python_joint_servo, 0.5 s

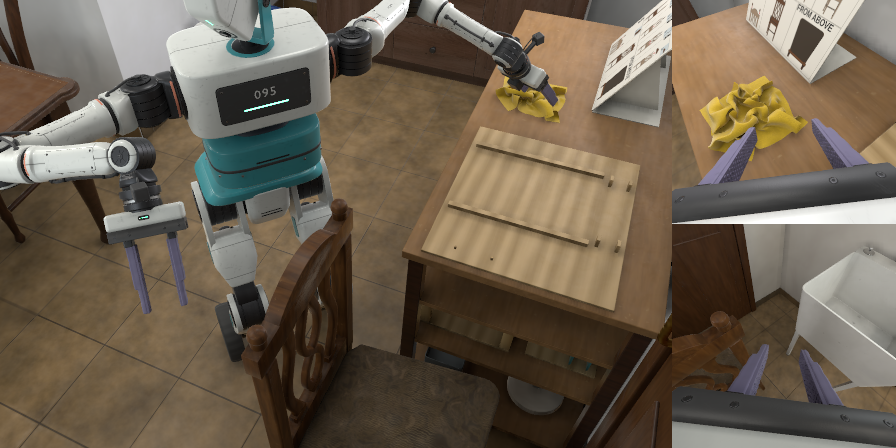R joints 99 70 -80 127 -114 84 64, 513 -309 1036, 66 -8 -75, -13 -99 0, 52. L joints 90 133 -106 98 45 -62 -90, 47 830 853, -13 65 -75, 96 27 7, 92. Torso joints 313. Base. Camera 1206 -239 1880, -64 24 -73, 37 93 -3
right.servo_j([1.723, 1.222, -1.402, 2.211, -1.996, 1.462, 1.115])
right.gripper.move(0.052)
left.servo_j([1.563, 2.314, -1.858, 1.707, 0.777, -1.085, -1.571])
left.gripper.move(0.092)
torso.move(0.313)
base.move(0.000, 0.000, 0.000)

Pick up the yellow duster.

right.servo_j([1.721, 1.222, -1.404, 2.212, -2.000, 1.461, 1.117])
left.servo_j([1.565, 2.313, -1.902, 1.452, 0.765, -0.997, -1.653])
torso.move(0.314)
